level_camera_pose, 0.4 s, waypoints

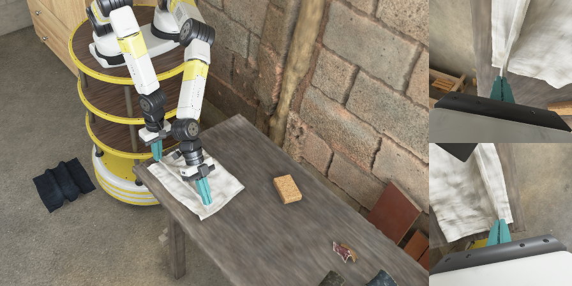R -169 1316 1173, 2 100 -8, -78 -4 -62, 2. L 19 1314 972, 30 82 -50, 75 12 65, 2. Camera 1379, 2 73 69, 100 -3 0
R458829543502600492422496438002 L505828493530582450575512565002

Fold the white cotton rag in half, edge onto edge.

R457830543501600493422496438000 L505829492530581450575512565000
